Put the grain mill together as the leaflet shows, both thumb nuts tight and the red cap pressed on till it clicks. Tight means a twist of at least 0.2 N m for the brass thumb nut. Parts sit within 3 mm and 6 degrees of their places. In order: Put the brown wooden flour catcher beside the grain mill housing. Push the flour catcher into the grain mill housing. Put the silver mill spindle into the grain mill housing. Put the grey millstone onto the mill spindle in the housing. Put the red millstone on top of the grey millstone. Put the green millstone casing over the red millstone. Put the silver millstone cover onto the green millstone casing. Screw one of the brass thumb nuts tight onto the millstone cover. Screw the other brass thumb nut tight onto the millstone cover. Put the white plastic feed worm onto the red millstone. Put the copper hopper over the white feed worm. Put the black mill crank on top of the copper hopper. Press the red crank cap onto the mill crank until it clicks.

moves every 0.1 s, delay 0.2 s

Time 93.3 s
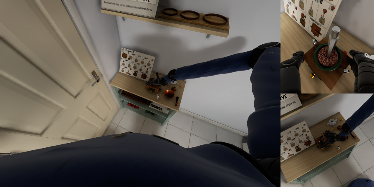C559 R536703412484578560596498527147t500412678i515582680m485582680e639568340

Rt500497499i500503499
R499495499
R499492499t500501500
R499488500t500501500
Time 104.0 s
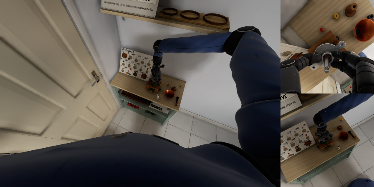C559 R537691412506600502536499407025t500474658i515522660m485521660e612560356

R499513499
R499513499499500500500
R499510499
R498504499
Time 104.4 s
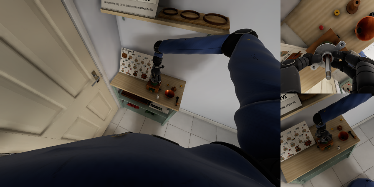C559 R536695412504600498537496407025t500474658i515522660m485521660e611564356

R499501499501500500500
hold
hold
Rt500503499i500496498m500496498
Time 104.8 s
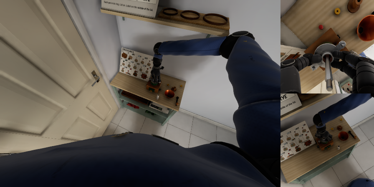C559 R536698412504600497537496407025t500474658i515522660m485521659e611565356

Rt500500499i500499500m500499500
Rt500498500i500501500m500501500
Rt500497500i500503500m500503500
Rt500496501i500504500m500504500
Rt500492501i500509500m500510500
Rt500492502i500509501m500511501
Rt500492502i500508500m500510501
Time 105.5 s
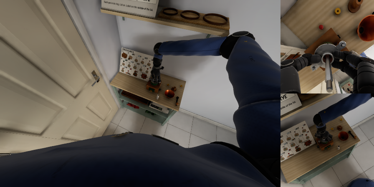C559 R536698413504600498537496407030t500472657i515525660m485524659e611565356

Rt500493503i500506500m500507501
Rt500496504i500501500m500501501
Rt500501502i500495499m500496500
Rt500505500i500492498m500492498
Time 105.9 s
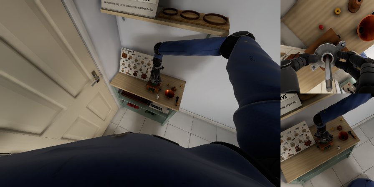C559 R536698413503600498537497407047t500465657i515535660m485534660e611565356

Rt500508498i500491498m500491498
Rt500501501i500501501m500501501
hold
Rt500495502
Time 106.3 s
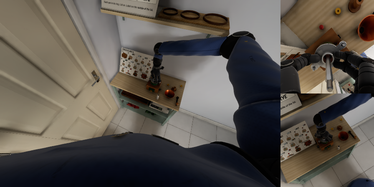C559 R536698413503600498537497407033t500471657i515527658m485526658e611565356

R499500498t500495502m500504501
Rt500495502i500501500
Rm500503501
R499495499t500496502e497496502
R499486499
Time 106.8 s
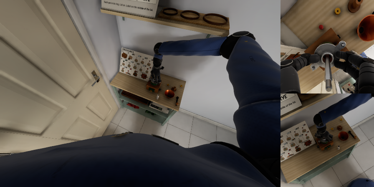C559 R536698413503600498537497407040t500468658i515531660m485531660e611565356

R502479500500500499500t500506501i500495500m500495500
R510479500501500497500t500509499
R525482501502499494500t500507499i500495500m500495500
R542485501503498492500t500504499i500497500m500495500
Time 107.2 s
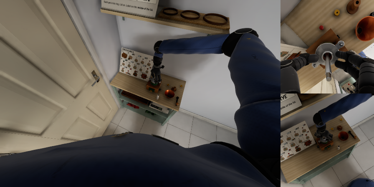C559 R537693412504600498537497407043t500466660i515530660m485532660e612562356

R556493498503495492500t500500499i500498499m500498499
R562506492501491493500t500499500i500499500m500498500e529493485
R564517489498490496500t500500499i500498499m500498499e533500481
R562525490497490499500t500504498i500496499m500495498e535508478
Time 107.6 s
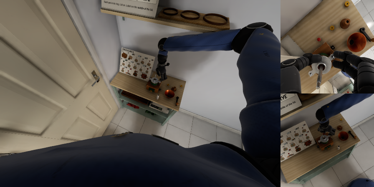C559 R553688413513599502540497408029t500474658i515525660m485526660e620556353

R561530494497492502500t500501500i500499500m500499500e535513476
R560531498498495504500t500503500i500498500m500498500e532515476
R561532503499498505500t500499501i500502501m500502501e529518476
R561532506500499505500t500499501e525520478
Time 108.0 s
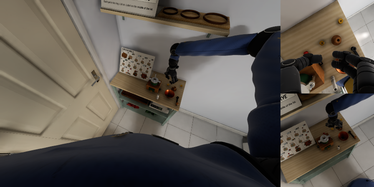C559 R579697410514599501552493415025t500475657i515523659m485522659e633557345

R558532508500500506500e519521482
R554530509501501507500e515521485
R546524508501502506500
R533517506501501504500
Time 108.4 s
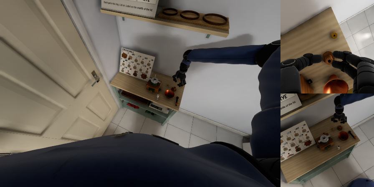C559 R604712412507600499555495416027t500474658i515524660m485524660e643564336

R518509504501501502500
R506502502
R500499500
hold
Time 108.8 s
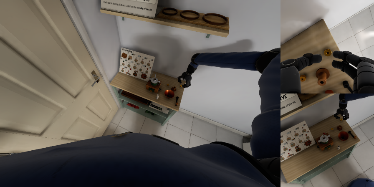C559 R619721415500600499553499415028t500474658i515524660m485524660e646569332

hold
R498502498
R496507498
R496514498
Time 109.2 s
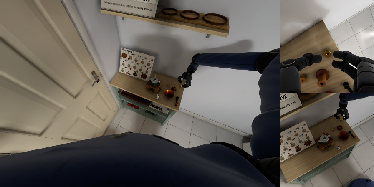C559 R620721415500600499553500415028t500474658i515524660m485524660e647570332

R497518499t500505500i500496500m500496500
R498518499t500506500i500495500
R499515499m500495500
R499508498t500503500i500495500m500496500
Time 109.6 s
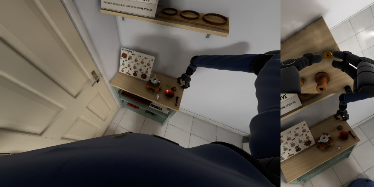C559 R619727415500600499553499415026t500475659i515524660m485524660e645574333

R499501499t500498500i500500501m500499500
Rt500500499i500498499
Rt500503498i500497499m500498499
Rt500506497i500495498m500496498
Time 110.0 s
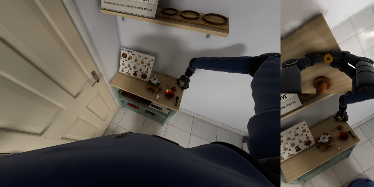C559 R619731415500600500553500415018t500479658i515520660m485519660e644576333

hold
Rt500506498i500494499m500496499
hold
hold
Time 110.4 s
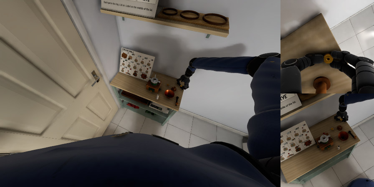C559 R619731415500600499553499415016t500480657i515520659m485518659e643576333

Ri500494498
R498498499m500496498
R498491499
R498482499
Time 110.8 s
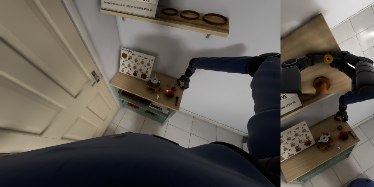C559 R619731415500600499553499415016t500480657i515519659m485518659e643576334

R491475499
R481474497
R466471495
R454467494500499500500
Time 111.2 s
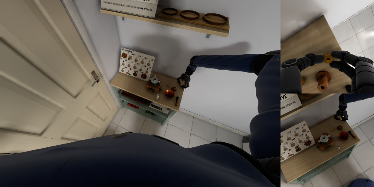C559 R616724415500600500553500415016t500480657i515519659m485517659e645573332

R445466494
R443467493e486486515
R441467493499499500500
R441467493
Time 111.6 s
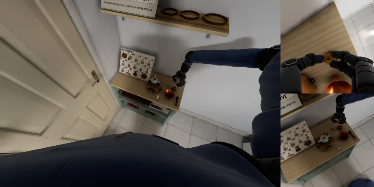C559 R597711413500600501554500416016t500480657i515519659m485517659e645566334

R440468493
R440470493499499500500
R440471493
R443474493e471491521
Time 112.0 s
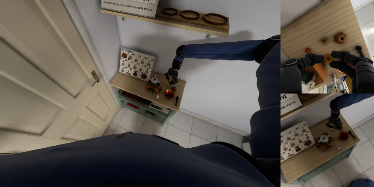C559 R573699410500600500555500416016t500480657i515519659m485517659e639560340

R452483494
R463491496
R479502497
R492508498
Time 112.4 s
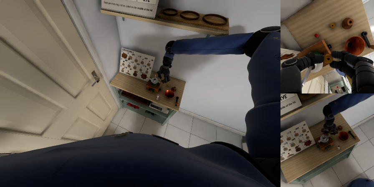C559 R552691408501600500555499417016t500480657i515519659m485517659e629557348

R498508498
R499502499500499500500
hold
R498498499
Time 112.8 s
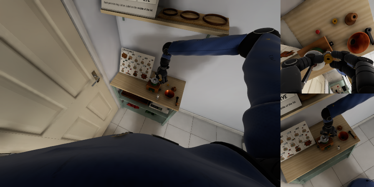C559 R548693407500600499555499417016t500480657i515519659m485517659e625559349

hold
hold
R499501499500499500500
R499504500500497500500
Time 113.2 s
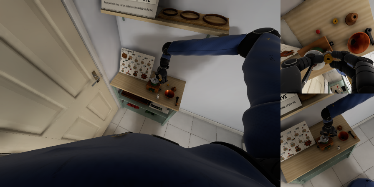C559 R548693407500600499556499417016t500480657i515519659m485517659e625559350

R499506500
R499506499
R499505498
R499506498
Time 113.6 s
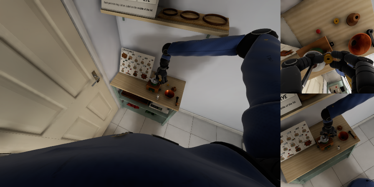C559 R548695408500600499558499419015t500480657i515519659m485517658e624560350

hold
Ri500493497m500497499
hold
hold
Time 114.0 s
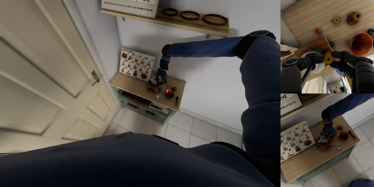C559 R548697407500600499558499419015t500481657i515519659m485518659e624562350

R499498500500520500500
R499498499500541500500
R500498498500552501500e508518493
R500498498500553500500
R500498498500552500500
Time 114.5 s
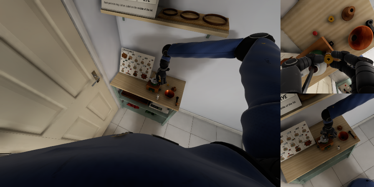C559 R549697407500600499533499406015t500481657i515519659m485518659e626565349

R500498498500552500500
R500498497500552500500e504517494
R500498497500551500500t500505499i500495498
R500499497500549500500
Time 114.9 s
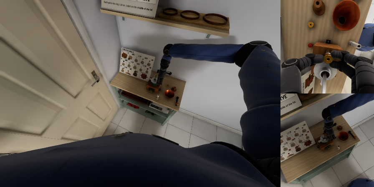C559 R549697407499600500459499409015t500480658i515518659m485517659e628571346

R500498497500535500500m500497499
R499498497500516500500t500505498
Rt500504498
Ri500496498
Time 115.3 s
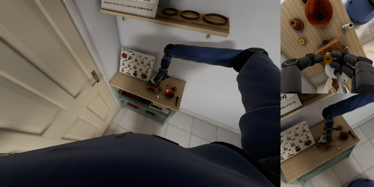C559 R549697407499600500411499454015t500480659i515518659m485517659e630577343

R499499497m500498499
R499499499t500502499i500498499m500499499
R500499501500498500500t500499500i500501500m500501500
R499499501500484500500t500498500i500502500m500502500e497492504
R498499501500464499500t500497500i500502500m500503500
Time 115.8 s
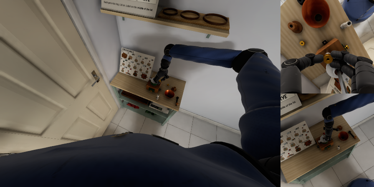C559 R549697407499600500410499457016t500479658i515519659m485517659e630578343

R498499501501452499500
R497499500500449500500
R497498499500449500500
R497498499500449500500
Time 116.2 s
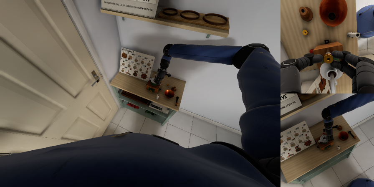C559 R549697408500600500443500418022t500477658i515522660m485520660e628573346

R498498498500448500500t500502500i500501500e495483506
R498498498500447500500t500504500i500499500m500499500
R497498498501447500500t500505498i500497499m500498499
R498498497500467500500t500507497i500494498m500495498
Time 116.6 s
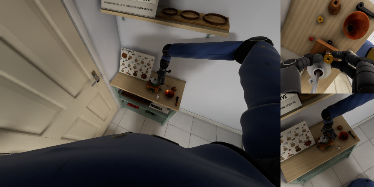C559 R548697407500600499515499401022t500477658i515522660m485521660e626567348

R499498499500507500500t500510494i500491496m500492496
R500499500500540500500t500512494i500489495m500491496e505513495
R501499500500551500500m500493497
R501498500500552500500t500510495i500490496m500494498
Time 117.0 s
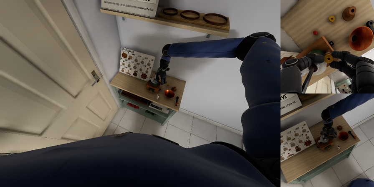C559 R548697407500600499536499407014t500481657i515520659m485517658e625563349

R501498500500551500500t500509496i500491497m500495499
R501498499500551500500t500508496i500492497m500496499e504517494
R501498499500551500500t500505498i500495498m500497499
R501498499500551500500t500501499i500499499m500499499
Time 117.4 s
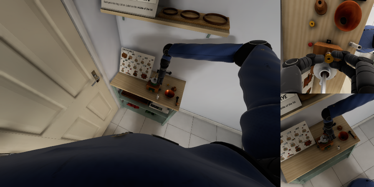C559 R549697407499600499463499407014t500482657i515520660m485516658e628570346

R501499498500546500500t500499499i500501499m500501499
R500499499500514500500t500498499i500502499m500502499e500504499
R498499499500475500500
R497498500501454499500t500499500
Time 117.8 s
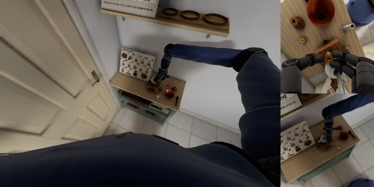C559 R550697407499600500413499450017t500480657i515522660m485518658e630577344

R497498499501449499500e495484507
R497498499500448500500
R497499498500448500500
R497498498500449500500t500499501i500499501m500503502
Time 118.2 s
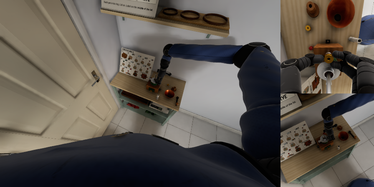C559 R549697407500600500460500408019t500479657i515523659m485519658e628572346

R498498498500449500500t500501501i500500501m500502502e494484506
R497498498500448500500t500503500i500498500m500499501
R498499497500466500500t500507497i500495498m500495498
R498498499500507500500t500512494i500491496m500491496
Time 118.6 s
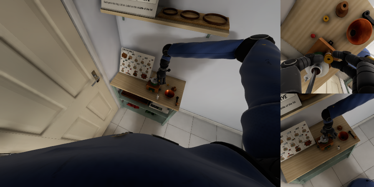C559 R548697407500600499534499406020t500479658i515523660m485521660e626565348

R501498500500540500500t500512494i500490495m500491496
R501499500500551500500i500490495e507517493
R501498499500552500500t500510495i500491496m500494498
R501498499500552500500t500509496i500492497
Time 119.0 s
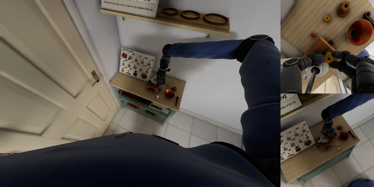C559 R548697407500600499518499402014t500482657i515521659m485516658e626565348

R501498499500552500500t500508496m500496499
R501498499500552500500t500505497i500495498m500497499e504516494
R501498498500551500500t500501499i500499499m500499499
R501499498500547500500t500499500i500501500m500501500
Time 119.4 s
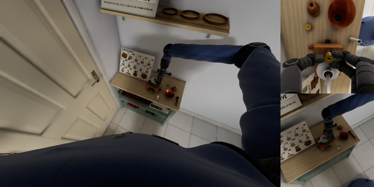C559 R549697407499600500446499416014t500482658i515521659m485516659e628572346

R500499498500514499500t500498499i500502499m500502499
R498499499500475499500e495492505
R497499500500453500500t500499500
R497498500500449500500i500499500
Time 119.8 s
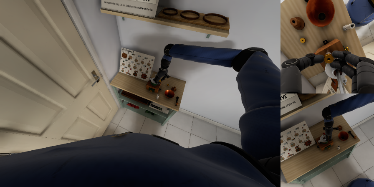C559 R549697407499600500418499443018t500480658i515523659m485518658e629577344

R497498499501449500500
R497498498501449500500e494484507
R498498498500449500500t500499501i500500501m500503502
R497498498500448500500t500501500m500502502
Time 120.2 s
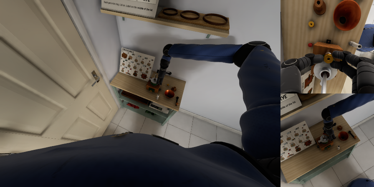C559 R549697407500600500478500402019t500479658i515523659m485519658e628571346

R497498498500447500500t500503499i500499500m500500501
R498498498500467500500t500507497i500495498m500495498
R499498499500507500500t500511494i500491496m500491496
R501499499500539500500t500512494i500489495m500490496e504513496
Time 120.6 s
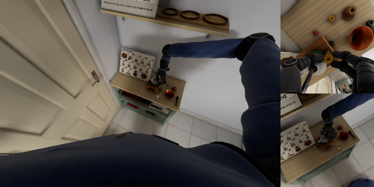C559 R548697407500600499549499413019t500480658i515523660m485520660e625564349

R501499500500551500500t500510494i500491496m500493497
R501498500500552500500t500510495m500494498
R501498499500552500500t500509496i500492497
R501498499500552500500t500508496m500495498
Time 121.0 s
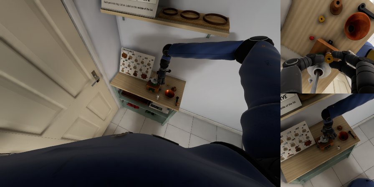C559 R549697407499600499500499400014t500482657i515521659m485516658e626566348

R501498499500551500500t500505497i500495498m500497499e504516494
R501498498500551500500t500501500i500499500m500499500
R500499498500547500500t500499500i500501500m500501500
R499499499500514499500t500498499i500502499m500502499
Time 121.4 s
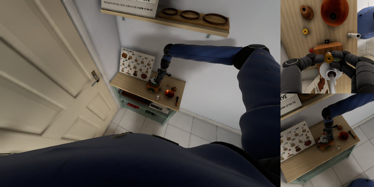C559 R549697407499600500432499427015t500482658i515521660m485517659e629574345

R498499499500475499500t500499499e495493505
R497499500500454500500
R497498499500449500500
R497498499501448500500e496484506
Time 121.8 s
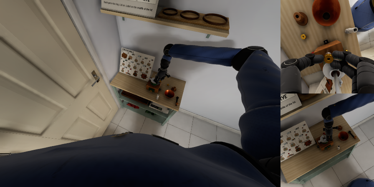C559 R549697407499600500430499429019t500479657i515523659m485519658e629576345

R497498498501449500500
R498498498500450500500t500499501i500500501m500501502
R498498497500449500500t500500501i500501501m500502502
R497498498500448500500t500503500i500499500m500500501e494482506
